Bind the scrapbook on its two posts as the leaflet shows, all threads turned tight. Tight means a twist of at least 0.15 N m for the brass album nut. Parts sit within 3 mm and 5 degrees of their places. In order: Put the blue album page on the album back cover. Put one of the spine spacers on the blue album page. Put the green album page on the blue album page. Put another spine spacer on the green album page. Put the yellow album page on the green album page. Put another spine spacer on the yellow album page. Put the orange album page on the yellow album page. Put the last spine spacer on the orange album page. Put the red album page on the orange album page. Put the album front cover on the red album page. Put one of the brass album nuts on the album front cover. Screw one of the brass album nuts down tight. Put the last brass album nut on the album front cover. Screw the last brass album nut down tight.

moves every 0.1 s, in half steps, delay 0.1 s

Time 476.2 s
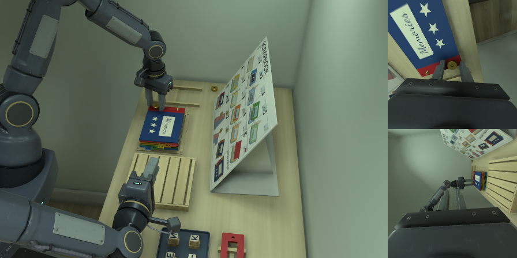C541 R483686435522500598500600500015e415633360 L474730543500600500415500552036e418619526

hold
L499476499501494499500
L503458503503490497500
L524458521511492491500
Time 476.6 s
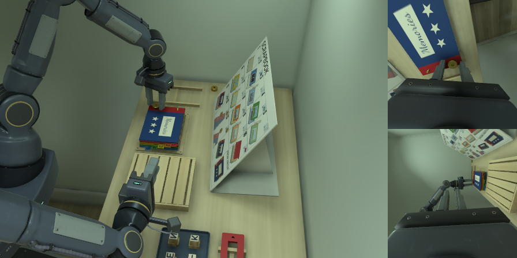C541 R483686435522500598500600500015e415633360 L475728543500600500413500550036e418619525

L549474539522498485500
L563488550529502481500
L566496553534504480500
L567498554535504478500
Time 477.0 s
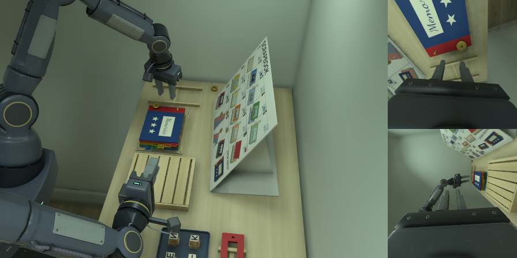C541 R483686435522500598500600500015e415633360 L485723551511598516413501549036e418618523

L570496554535506478500
L569496555535506478500
L569496555535506478500
L569494553534506477500
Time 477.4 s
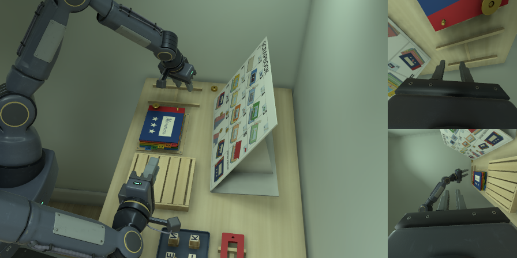C541 R483686435522500598500600500015e415633360 L500723563526588539415501553036e425621522

L570492554536506477500
L567492554535504478500
L567494551535504478500
L560508547531506480500
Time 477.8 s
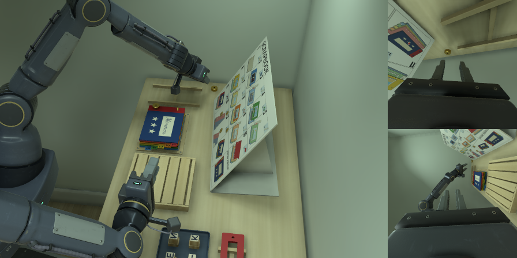C541 R483686435522500598500600500015e415633360 L515722574540571558417501556036e437626515

L551526536527506484500e574566458
L533538524517504488500e549558492
L513538513e523538514
L499522504e510520513
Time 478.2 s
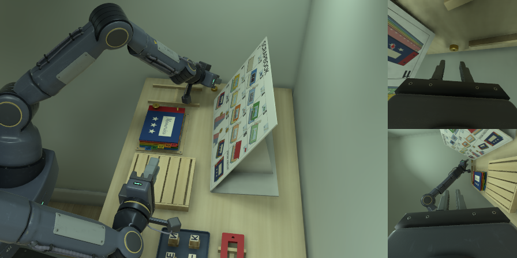C541 R483686435522500598500600500015e415633360 L524728581548558566419500559036e451638508

Le504508504
hold
hold
L499508501
L500518503
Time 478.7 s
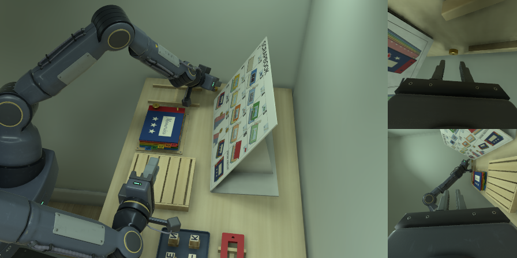C541 R483686435522500598500600500015e415633360 L524730581548557566419500559036e452640510

L500522503
L499520501
L497518503
L499516501
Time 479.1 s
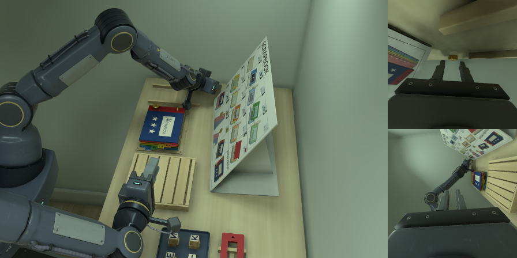C541 R483686435522500598500600500015e415633360 L524735582548557566419500559036e453643511

hold
L497502500
hold
hold
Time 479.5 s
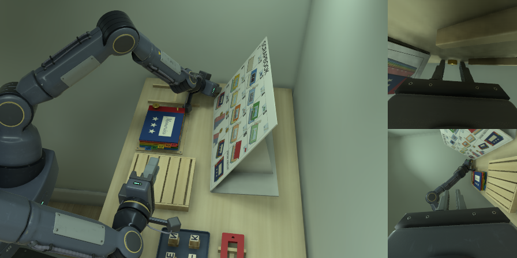C541 R483686435522500598500600500015e415633360 L524737582548557566419500559036e454645512

L499496499500500500464
hold
hold
hold
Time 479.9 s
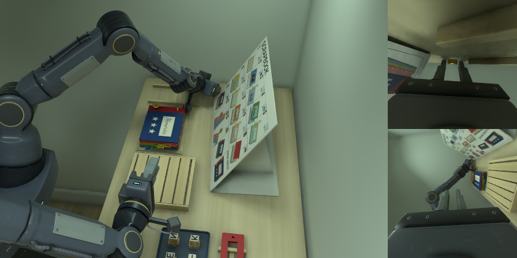C541 R483686435522500598500600500015e415633360 L525737582548558566419500559024e454645512

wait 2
L497496500
L497482500
L497464497
L493442490
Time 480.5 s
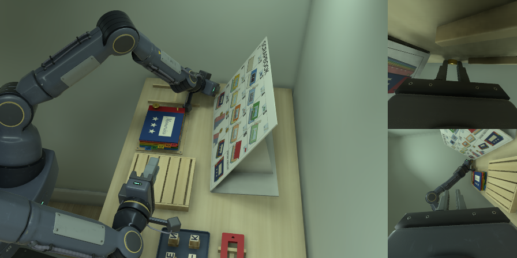C541 R483686435522500598500600500015e415633360 L525736582548558566419500559023e454644512

L484430479
L461440454
L439460427
L431474413
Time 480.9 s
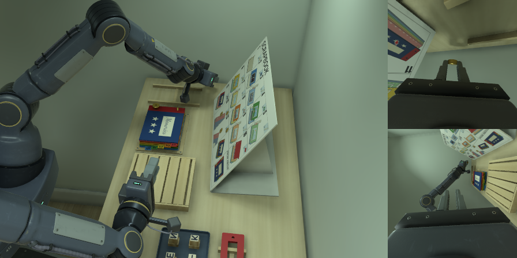C541 R483686435522500598500600500015e415633360 L521724578548558566419500559023e448634507

L429476412
L429476409
L429478412
L432480415
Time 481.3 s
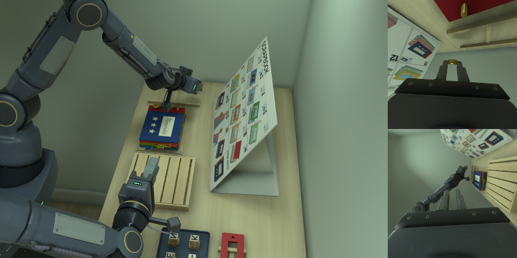C541 R483686435522500598500600500015e415633360 L507719559549557566419501559023e436621504

L439484425
L455498446
L474512469
L490512487
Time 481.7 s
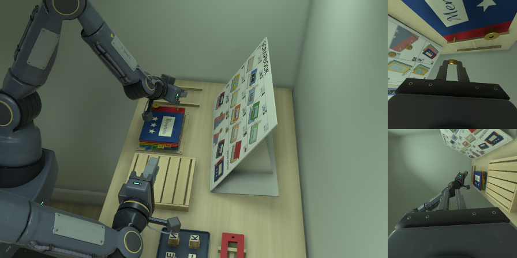C541 R483686435522500598500600500015e415633360 L495716544549557566419500559023e428615501

hold
hold
hold
L497510497
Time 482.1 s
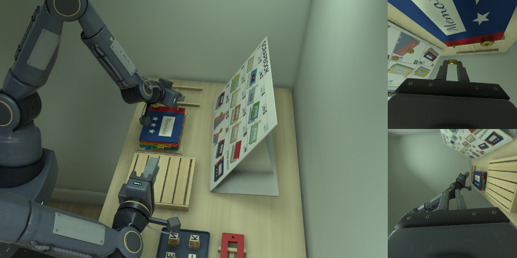C541 R483686435522500598500600500015e415633360 L494718542548558566419500559023e429615501

L496522496
L493528496
L493524496
L494518494
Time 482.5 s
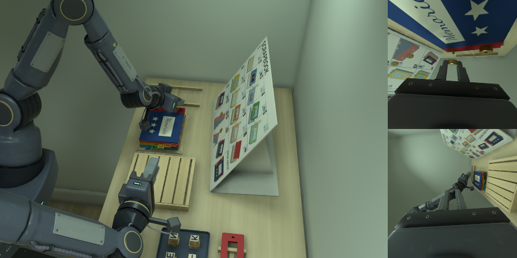C541 R483686435522500598500600500015e415633360 L493723542548557566419500559023e432617500

L497512497
L497510500501498501500
L497510500
L499508499
